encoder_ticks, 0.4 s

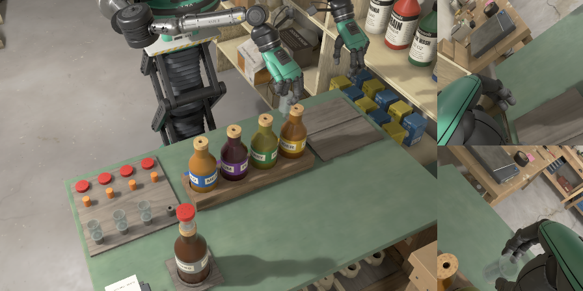R joints 96 4 -78 61 63 -74 42, 613 78 310, 0 -1 -100, 96 27 -1, 27, tips 15 26 124, 24 68 126, 6 68 125, -10 42 56, -22 41 51. L joints 96 76 -88 107 -110 65 -140, 521 342 258, 0 -1 -100, -100 -7 0, 53, tips 15 -13 124, 24 -80 126, 7 -81 125, -10 -40 66, -22 -40 59. Torso joints 343. Base. Camera 1367 -437 1043, -65 27 -71, 41 91 -3
3136,2096,1156,2737,2763,1203,2520,27,15,26,124,24,68,126,6,68,125,-10,42,56,-22,41,51,3142,2910,1044,3268,799,2786,452,53,15,-13,124,24,-80,126,7,-81,125,-10,-40,66,-22,-40,59,343,0,0,2048

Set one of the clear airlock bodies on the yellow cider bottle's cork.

3169,2027,1120,2701,2799,1220,2539,12,16,38,121,23,62,124,6,61,123,-10,42,56,-21,41,51,3147,2910,1047,3270,802,2793,451,53,15,-13,124,24,-81,126,7,-81,125,-10,-40,66,-22,-40,59,338,0,0,2048
